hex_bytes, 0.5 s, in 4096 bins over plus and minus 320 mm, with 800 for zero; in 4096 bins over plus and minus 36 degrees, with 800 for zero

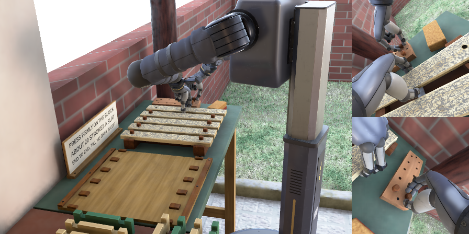R 53 652 1752, 0 100 0, -96 0 29, 14, tips 16 32 124, 23 62 125, 6 60 126, -10 40 66, -22 39 60. L 9 652 1610, 0 100 0, -28 0 -96, 44, tips 15 -16 124, 24 -76 126, 7 -76 125, -10 -42 56, -22 -42 51. Base. Camera 691, -2 39 92, 100 5 0

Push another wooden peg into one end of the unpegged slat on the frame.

8008017AD800800800E018017E98018007D78048038198008008008008008008008028027D88008008006E37F989681780579C80A80479E814800800800800800800800800800
